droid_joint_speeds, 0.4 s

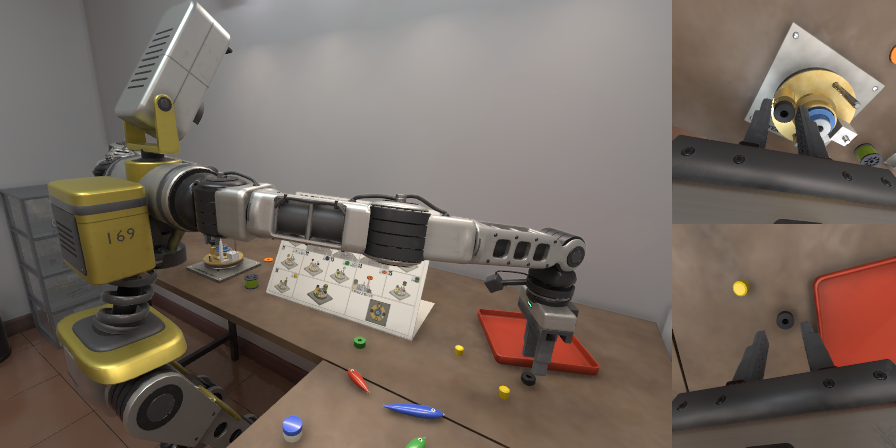R joints 90 78 -104 46 -80 80 -151, 356 -682 55, 0 0 -100, 88 47 0, 39. L joints 107 70 -115 137 -92 80 87, 298 243 84, 0 0 -100, 35 -94 0, 28. Torso joints 363. Base. Camera -273 -723 453, 75 60 -28, 63 -78 1

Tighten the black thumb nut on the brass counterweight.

[0.01, 0.00, 0.00, 0.00, -0.01, 0.01, 0.00, 0.64, -0.01, 0.00, 0.02, 0.00, 0.00, 0.01, 2.05, 0.74, -0.002, 0.000, 0.000, 0.000]
